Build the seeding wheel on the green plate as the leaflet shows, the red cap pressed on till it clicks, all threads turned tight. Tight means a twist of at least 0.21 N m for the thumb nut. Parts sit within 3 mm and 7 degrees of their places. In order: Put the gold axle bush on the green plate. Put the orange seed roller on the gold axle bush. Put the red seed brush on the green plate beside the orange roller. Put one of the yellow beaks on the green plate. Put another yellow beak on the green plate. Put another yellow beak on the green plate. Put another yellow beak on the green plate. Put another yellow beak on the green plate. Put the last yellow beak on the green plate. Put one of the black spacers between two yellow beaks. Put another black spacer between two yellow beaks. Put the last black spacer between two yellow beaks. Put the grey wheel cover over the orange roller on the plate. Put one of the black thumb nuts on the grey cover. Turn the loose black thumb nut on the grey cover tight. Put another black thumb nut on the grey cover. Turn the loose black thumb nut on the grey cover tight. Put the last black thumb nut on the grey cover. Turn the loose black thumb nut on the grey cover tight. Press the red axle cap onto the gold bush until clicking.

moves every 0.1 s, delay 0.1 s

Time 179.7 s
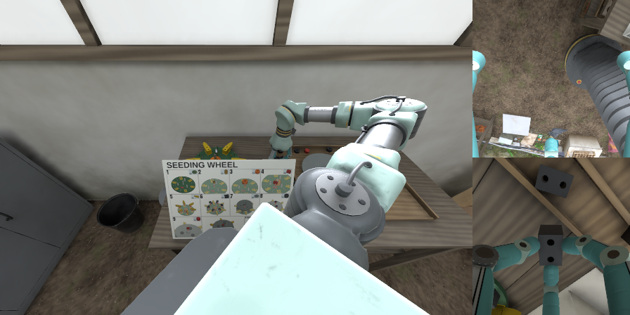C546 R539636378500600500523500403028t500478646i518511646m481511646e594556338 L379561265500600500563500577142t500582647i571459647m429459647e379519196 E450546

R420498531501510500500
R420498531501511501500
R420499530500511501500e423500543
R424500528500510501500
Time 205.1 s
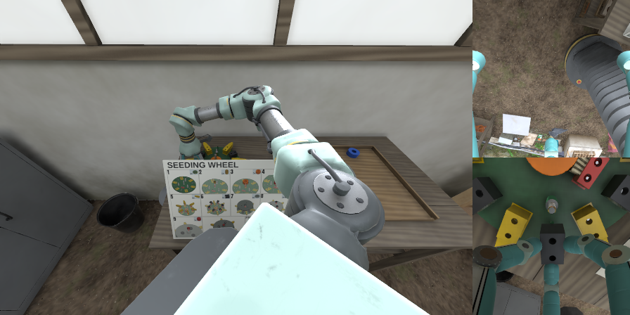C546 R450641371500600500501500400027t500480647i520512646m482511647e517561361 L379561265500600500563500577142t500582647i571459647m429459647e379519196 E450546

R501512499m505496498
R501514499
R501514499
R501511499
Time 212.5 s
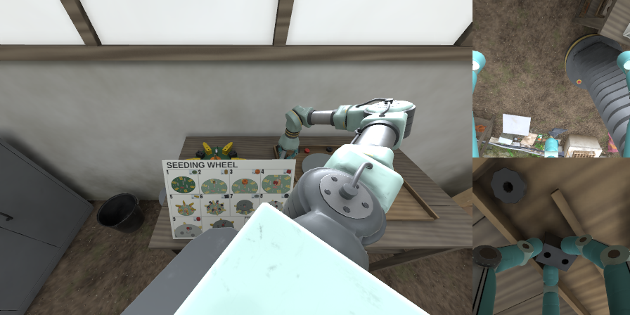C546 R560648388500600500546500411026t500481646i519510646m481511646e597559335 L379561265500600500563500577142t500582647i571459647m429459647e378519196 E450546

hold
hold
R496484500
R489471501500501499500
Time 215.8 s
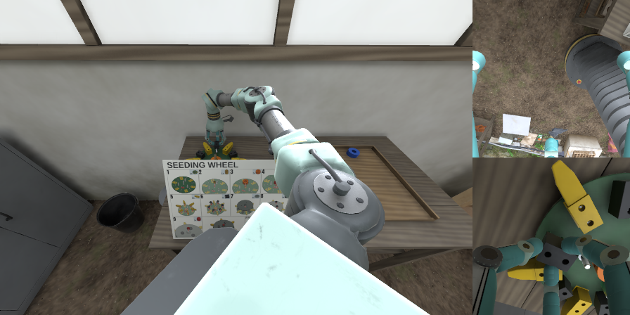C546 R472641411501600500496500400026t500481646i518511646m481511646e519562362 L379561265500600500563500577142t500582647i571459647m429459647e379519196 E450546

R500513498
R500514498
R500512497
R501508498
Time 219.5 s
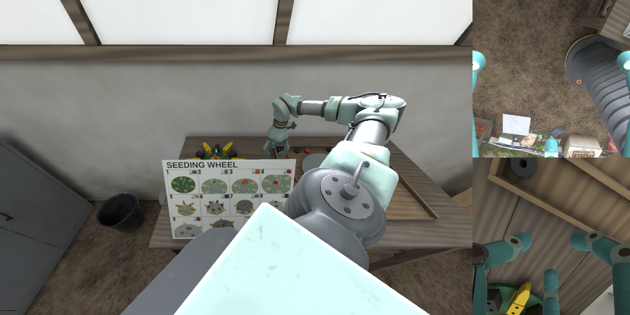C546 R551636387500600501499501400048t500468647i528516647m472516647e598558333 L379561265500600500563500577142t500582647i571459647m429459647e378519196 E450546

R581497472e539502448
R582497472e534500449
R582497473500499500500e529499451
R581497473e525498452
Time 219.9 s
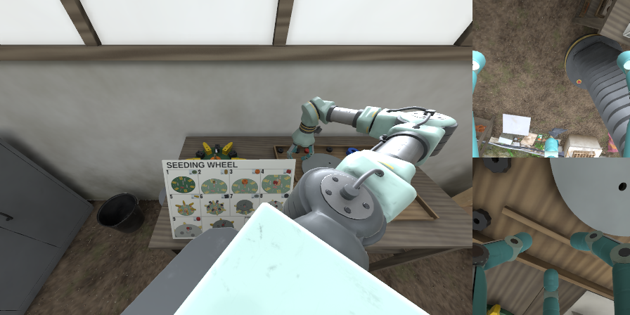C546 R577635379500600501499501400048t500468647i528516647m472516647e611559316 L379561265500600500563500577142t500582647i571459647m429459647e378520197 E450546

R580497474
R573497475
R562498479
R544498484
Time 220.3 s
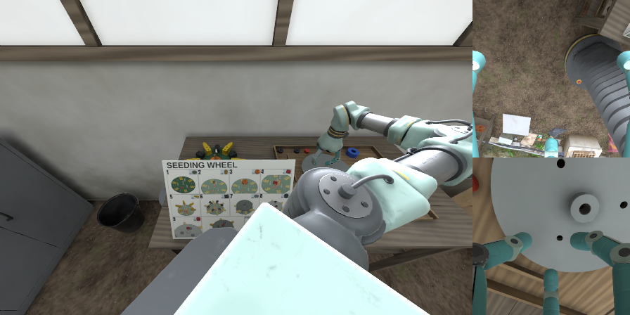C546 R602635372500600501500501400048t500468647i528516647m472516647e617557304 L378562265500600500563500577142t500582647i571459647m429459647e378520197 E450546

R525498491
hold
hold
hold
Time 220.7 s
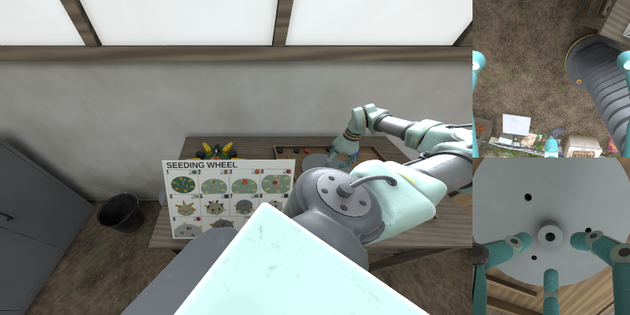C546 R610635370500600501500501400048t500468647i528516647m472516647e617557302 L378562265500600500563500577142t500582647i571459647m429459647e378520197 E450546

hold
R500509499500499500500
R499520500500498500500e497514507
R499529501e496519509
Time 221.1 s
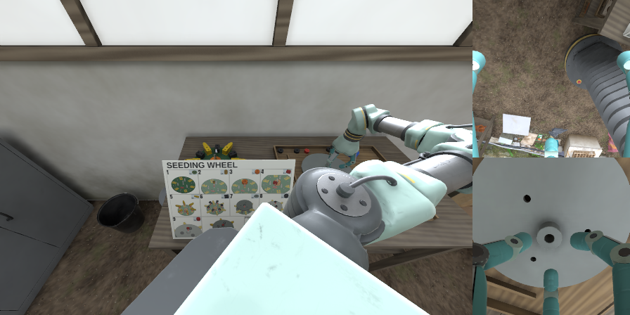C546 R610638370500600501501501400048t500468647i528516647m472516647e617558302 L378562265500600500563500577142t500582647i571459647m429459647e378520197 E450546

R499529501e496520508
R500521500
hold
hold
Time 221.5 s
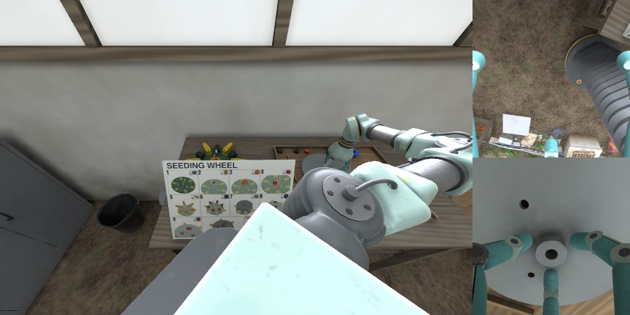C546 R610646370500600500502500400048t500468647i528516647m472516647e616563303 L378562265500600500563500577142t500582647i571459647m429459647e378520197 E450546

R500499498
hold
hold
Rt500504500i496498500m504498500
Rt500505500i495497500
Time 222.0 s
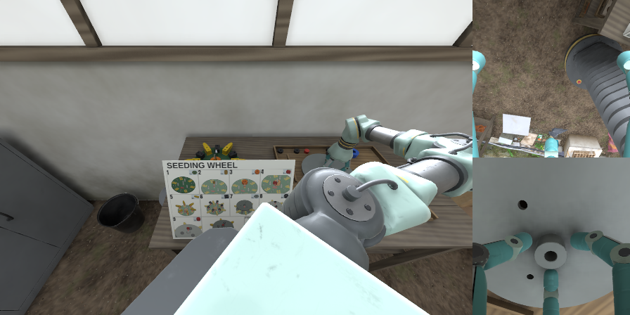C546 R610646370500600501502501400046t500469647i527516647m473515647e616563303 L378562265500600500563500577142t500582647i571459647m429459647e378520197 E450546

Rt500505500m504498500
Rt500505500i495497500m504498500
Rt500505500i495497500m504498500
Rt500505500i495497500m504498500
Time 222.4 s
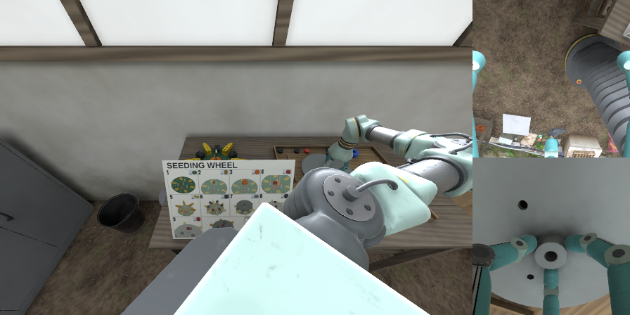C546 R610646370500600501502501400034t500475647i521512647m478513647e616563303 L378562265500600500563500577142t500582647i571459647m429459647e378520197 E450546

Rt500500499i499499500m504498500
Rt500511495i486492493m514492494
Rt500522489i473484482m527484483
Rt500527486i468481477m531482478
Rt500522490i474485484m525485484
Rt500521490
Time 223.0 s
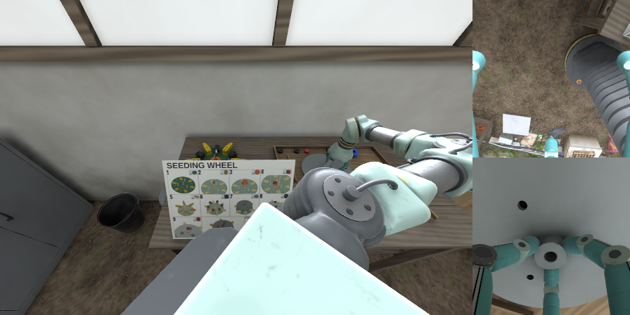C546 R610646370500600501502501400029t500477646i519511646m480512646e616563303 L378562265500600500563500577142t500582647i571459647m429459647e378520197 E450546

Rm525484484
Rt500522489i474485483m526484483
hold
Rt500523488i472484482m527483482
Rt500524488m527482481
Ri471483481m528482481
Rt500525487i471483480m529481480
Ri470483480m529481479
R500497498i470482479m530480478
Rt500526486i469482478
Rt500527486m531480477
hold
Rt500528485i468481477m532479476
Rt500528484i467481476m533478475
Rt500529484i467481475m533478474
R497490499
R491477500500499500500
R478469502500497500500
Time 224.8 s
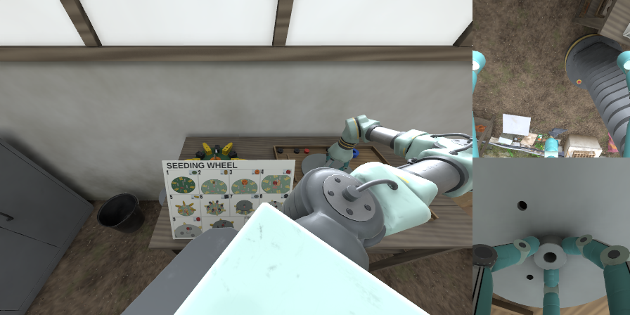C546 R610645370500600501502501400029t500477646i518511646m480512646e617562303 L378562265500600500563500577142t500582647i571459647m429459647e378520196 E450546

R461469503500496500500
R447476505500494500500e495492515
R439482505500493501500
R437487506500493501500
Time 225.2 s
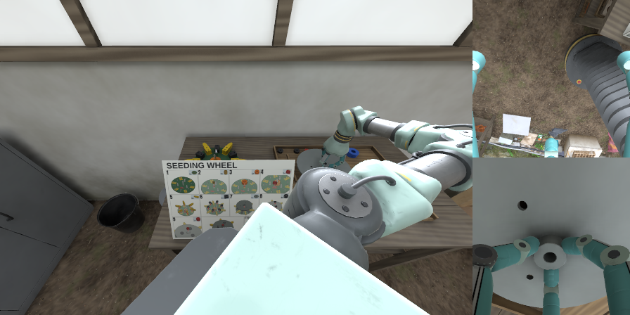C546 R598637371500600501506501400029t500477646i518511646m480512646e616558306 L378562265500600500563500577142t500582647i571459647m429459647e378520197 E450546

R436489506500493501500
R435491506500493500500
R435491506500493500500e481502536
R435491506500493500500
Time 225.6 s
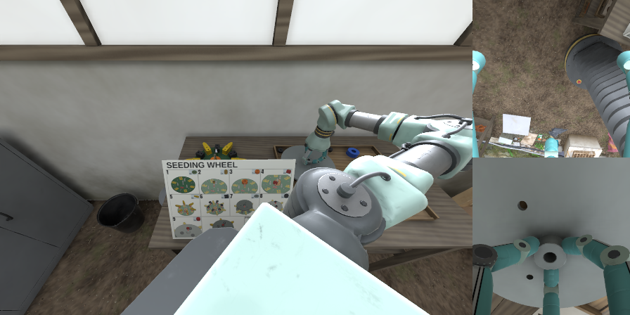C546 R580634373500600501513501401029t500477646i518511646m480512646e613557312 L378561265500600500563500577142t500582647i571459647m429459647e378520196 E450546

R435491506500493501500m533477473
R435491506500493501500
R435491506500493501500
R435492506500493501500
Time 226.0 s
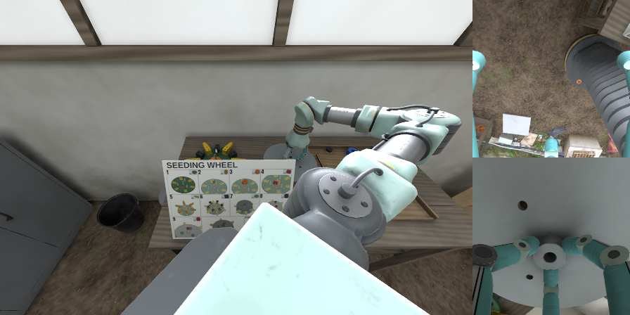C546 R557632375500600500522501402029t500477646i518511646m479511646e604557327 L379561265500600500563500577142t500582647i571459647m429459647e378520196 E450546

R435492505500493500500
R435492505500493500500
R435491505500493500500
R435491506500493501500
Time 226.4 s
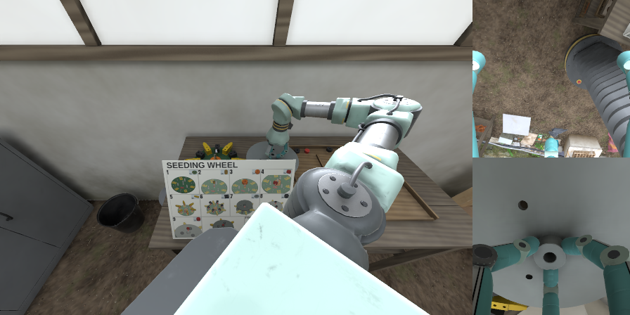C546 R536630377500600500529500404029t500477646i518511646m479511646e592556340 L379561265500600500563500577142t500582647i571459647m429459647e378520196 E450546

R435491506500493501500
R435491506501493501500
R435491506501493500500e446496534
R435491506501493500500e443494531 Le500501502
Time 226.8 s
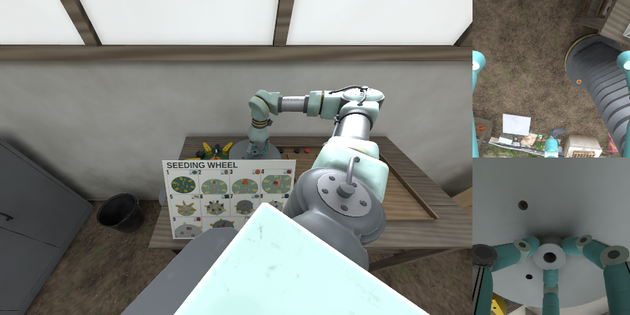C546 R516628380499600500537500407029t500477646i518511646m479511646e577556351 L379561265500600500563500577142t500582647i571459647m429459647e379520196 E450546

R435491506500493500500
R435491506500493501500
R436492506500493501500i468481476
R438493505501493501500
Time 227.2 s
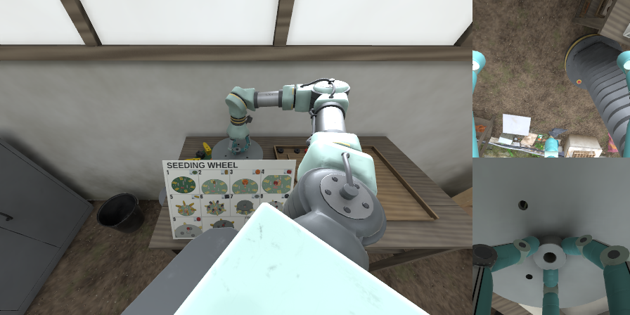C546 R495626382499600500544500410029t500477646i518511646m479511646e559554359 L379561265500600500563500577142t500582647i571459647m429459647e379520196 E450546

R441494505501493500500
R450498503501494500500
R463506502
R478509501
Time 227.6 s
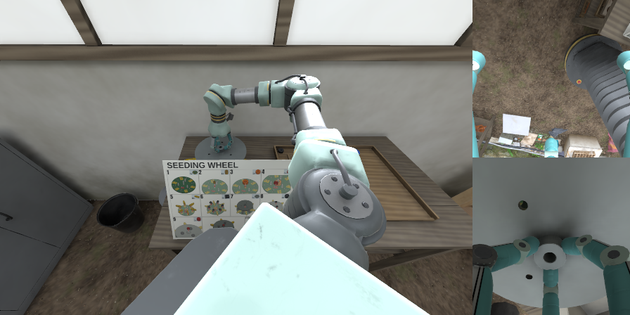C546 R479626383499600500550501413029t500477646i518510646m479511646e546554362 L379561265500600500563500577142t500582647i571459647m429459647e379520196 E450546

R489507500500499501500
hold
hold
hold
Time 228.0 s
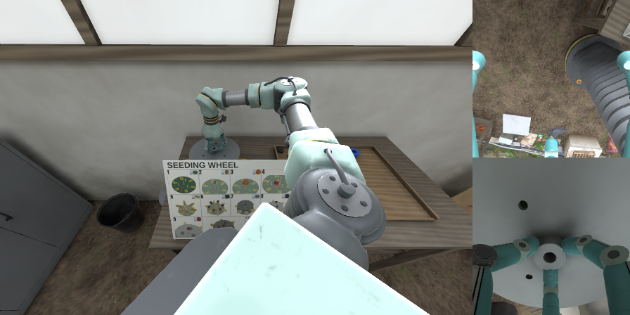C546 R473629384499600500551501414029t500477646i518510646m479511646e540555362 L379561265500600500563500577142t500582647i571459647m429459647e379519196 E450546

hold
R500499498501499500500
R500502497501497500500
R501505497
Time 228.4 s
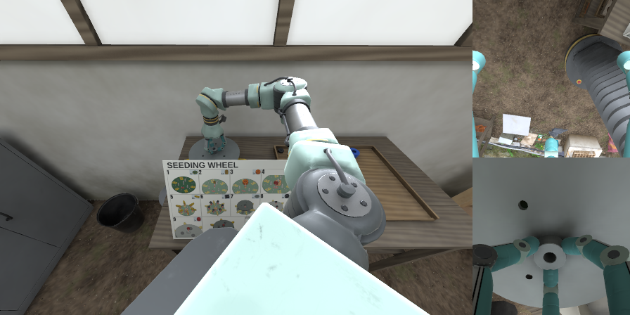C546 R473629384499600501552501415029t500477646i518510646m479511646e540555362 L379561265500600500563500577142t500582647i571459647m429459647e379519196 E450546

R501507498
R501508498
R501508498
R500508498i469481477m534477472
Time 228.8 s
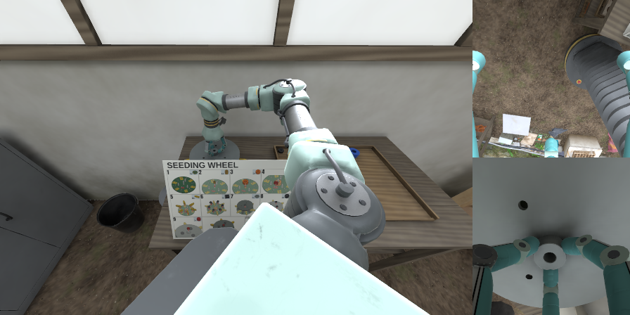C546 R473633384499600501553501415029t500477646i518510646m479511646e540557362 L379561265500600500563500577142t500582647i571459647m429459647e379520196 E450546

R500507498
R500507498
R500507498
R500508499
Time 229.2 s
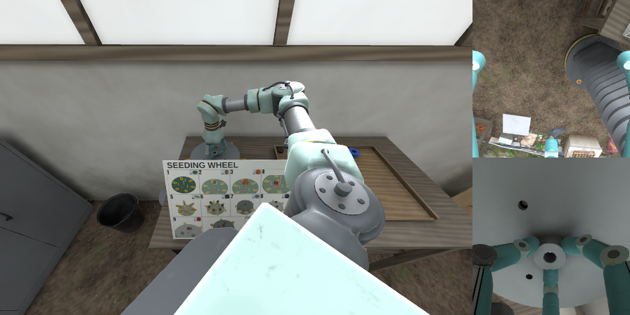C546 R473636384499600501553501415029t500477646i518510646m480511646e539559362 L379561265500600500563500577142t500582647i571459647m429459647e379519196 E450546

R500510499
R500512498
R501512498
R500507498
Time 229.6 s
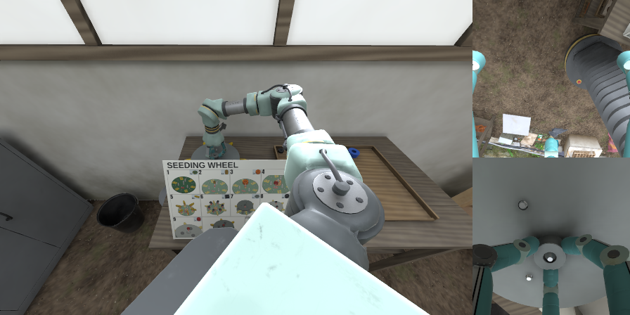C546 R473640384499600501553501415029t500477646i518510646m479511646e539561362 L379561265500600500563500577142t500582647i571459647m429459647e379519196 E450546

hold
R500499498
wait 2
R500500498t500516493i483490491m519487489
Rt500499500i499500500m501500500
Rt500498500i501501500m499501500
Rt500498500i502501500m498501500
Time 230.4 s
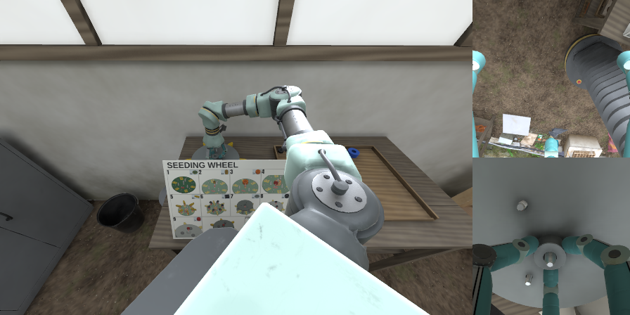C546 R473641384498600501553502415033t500475646i520511646m478512646e538561362 L379561265500600500563500577142t500582647i571459647m429459647e379520196 E450546

R501500499t500497500i502501500m497501500
Rt500497500i503501500m497502500
hold
Ri503502500
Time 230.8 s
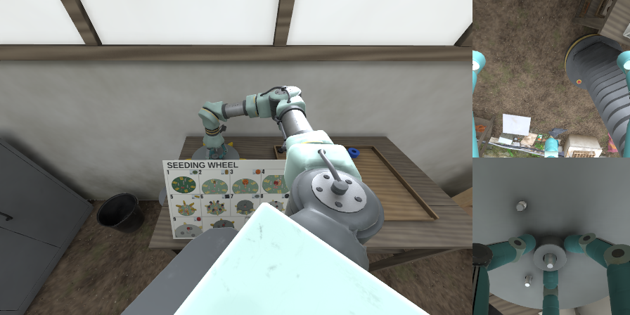C546 R473642384499600501553501415039t500471646i523512646m475514646e538561362 L379561265500600500563500577142t500582647i571459647m429459647e379520196 E450546

Ri503502500m499501500
Rt500499500
hold
Ri501501500
hold
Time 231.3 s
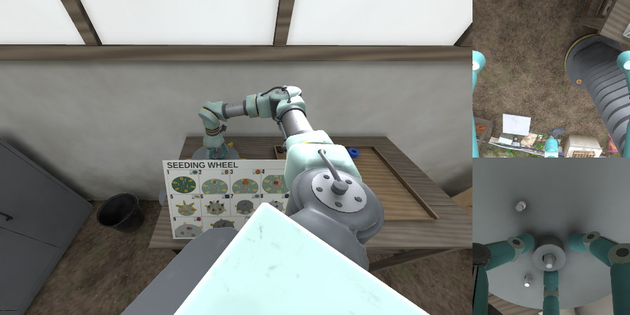C546 R473642384499600501553501415043t500470646i526515646m474515646e538561362 L379561265500600500563500577142t500582647i571459647m429459647e379519196 E450546

hold
R505484499500499500500
R514472501500498500500m501500500
R535469506500496500500t500503499i495497499m505497499
R556476510500493500500t500499500i500501500m501500500
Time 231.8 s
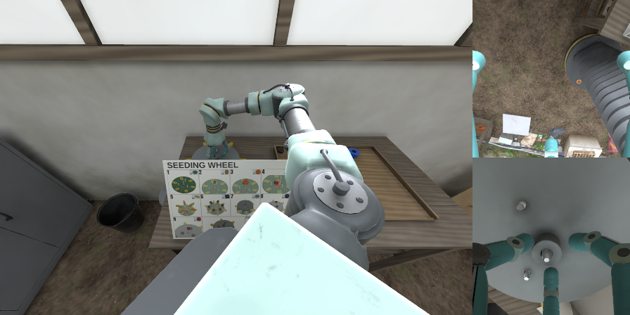C546 R477636385498600501555502417042t500471646i525514646m475514646e543558362 L379561265500600500563500577142t500582647i571459647m429459647e379519196 E450546

R573488513500491499500t500503500i496498499m504498499
R580495514500490500500t500500501i501501501m498501501
R583501514500490499500
R582503514500489499500
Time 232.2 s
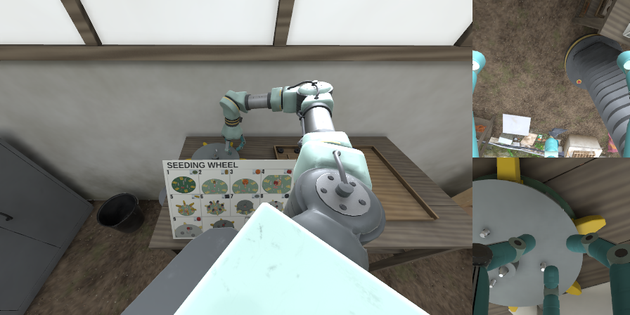C546 R500633390498600501563501423040t500472647i524514646m476514647e562557358 L379561265500600500563500577142t500582647i571459647m429459647e379520196 E450546

R582504514500489499500
R582505515500489500500
R583505515500490500500
R583505514500490499500
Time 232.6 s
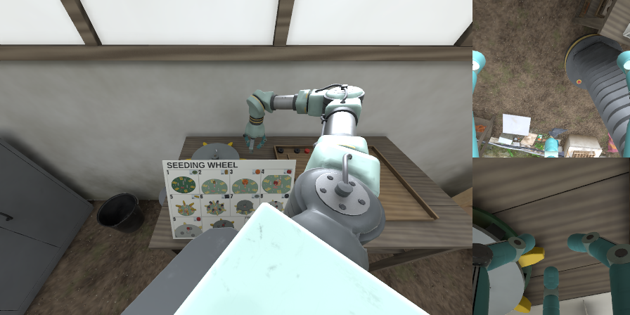C546 R526635395499600500572501431041t500471647i525514647m475514647e578557350 L379561265500600500563500577142t500582647i571459647m429459647e379520196 E450546

R583504514500489499500
R582504515500489499500
R583505515500489499500
R582505515500489499500
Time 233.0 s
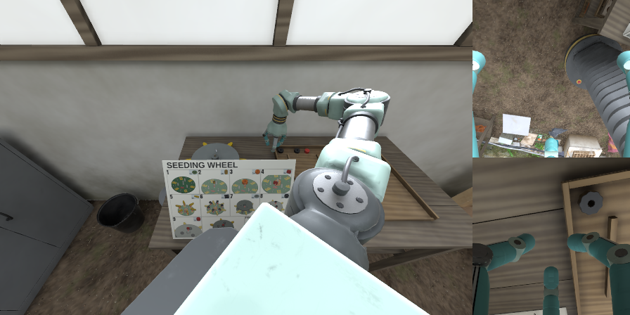C546 R552637401499600500580500439041t500471647i525514647m475514647e588556343 L379561265500600500563500577142t500582647i571459647m429459647e378520196 E450546

R580505514501490499500e511503489
R575505513501490500500
R563506510501492500500
R548507508500493500500
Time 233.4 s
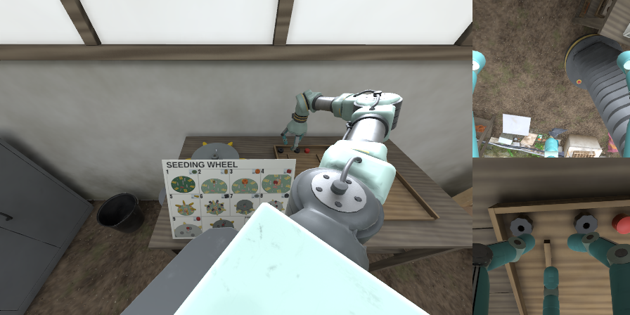C546 R576639406499600500585501448041t500471647i525514647m475514647e591556341 L379561265500600500563500577142t500582647i571459647m429459647e379519196 E450546

R530505504
hold
hold
R501498499501500499500
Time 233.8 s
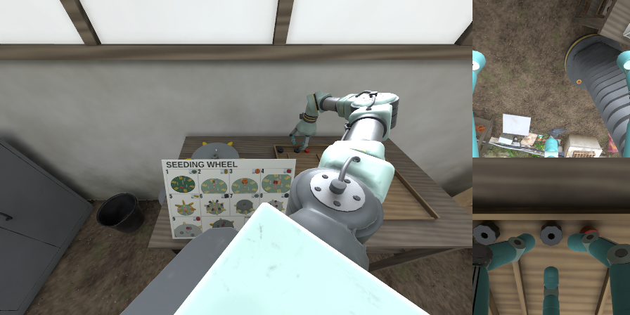C546 R583641407500600500587500451041t500471647i525514647m475514647e590557341 L379561265500600500563500577142t500582647i571459647m429459647e379519196 E450546

hold
hold
hold
R499509499
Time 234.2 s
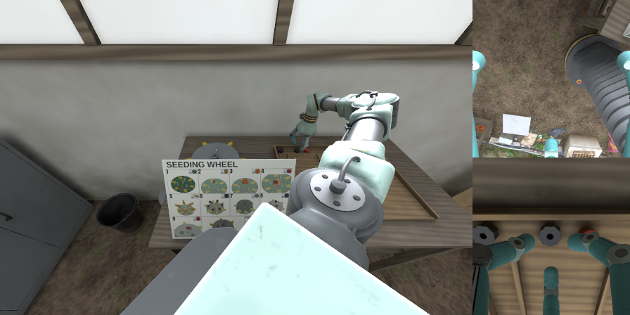C546 R583641407500600500587500451041t500471647i525514647m475514647e590557341 L379561265500600500563500577142t500582647i571459647m429459647e379519196 E450546

R499518499
R498525499
R500525498
R500518498
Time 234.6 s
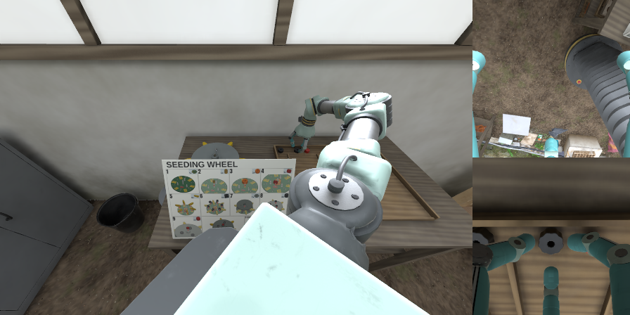C546 R583648407500600500587500451041t500471647i525514647m475514647e587558344 L379561265500600500563500577142t500582647i571459647m429459647e379519196 E450546

hold
hold
hold
hold
hold
